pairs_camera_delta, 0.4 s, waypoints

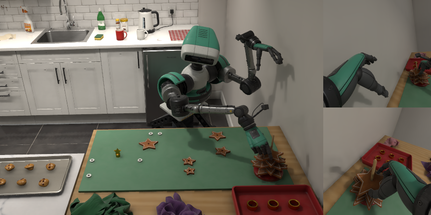R 474 204 1591, 47 75 47, 13 47 -87, 40, tips 16 9 125, 15 82 125, 6 45 62, -10 43 56, -22 42 51. L 536 -215 1797, 11 98 -18, -62 21 75, 96, tips 15 12 123, 21 -106 124, 4 -106 125, -12 -107 122, -28 -104 102. Base. Camera 1093, -3 -87 -49

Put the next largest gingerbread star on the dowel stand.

R: position x=+0 y=+3 z=+2 grip=-15 thumb thumb_x=+1 thumb_y=+19 thumb_z=-2 index index_x=+2 index_y=-17 index_z=-2 middle middle_x=+0 middle_y=+0 middle_z=+0 ring ring_x=+0 ring_y=-1 ring_z=+0 little little_x=+0 little_y=+0 little_z=+0 | L: position x=+0 y=+0 z=+0 thumb thumb_x=+0 thumb_y=+0 thumb_z=+0 | base forward=+0 left=+0 turn_left=+0.0
